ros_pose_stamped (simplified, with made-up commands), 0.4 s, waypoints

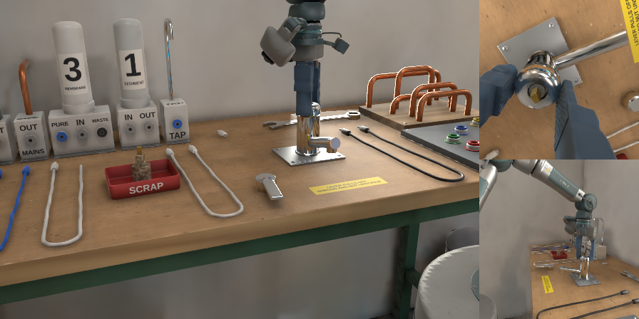R 516 174 110, -7 2 -100, -82 57 7, 47. Camera -400 479 360, 92 -16 -35, -19 -98 -3
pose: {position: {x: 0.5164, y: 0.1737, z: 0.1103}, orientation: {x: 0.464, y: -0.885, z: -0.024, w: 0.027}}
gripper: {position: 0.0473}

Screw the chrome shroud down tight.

pose: {position: {x: 0.5345, y: 0.1832, z: 0.1098}, orientation: {x: 0.016, y: -1.000, z: -0.024, w: 0.008}}
gripper: {position: 0.0378}
